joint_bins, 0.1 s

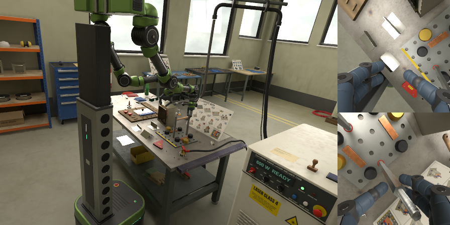R joints 0 35 44 -16 -95 -44, 653 -223 953, 21 20 -96, 68 67 29, 17, tips 0 -17 145, 12 17 146, -12 17 146. L joints -31 19 83 11 -81 151, 513 -39 1035, -15 25 -96, 48 -83 -29, 30, tips 0 24 146, 12 -23 147, -12 -23 147. Torso joints 839. Base. Camera -761 -1147 1617, 72 59 -36, 66 -74 10

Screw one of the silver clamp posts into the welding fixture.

128 128 127 129 127 131 23 128 129 128 128 127 128 128 132 128 128 128 128 128 128 128 61 128 128 128 128 128 128 128 128 128 128 128 128 128
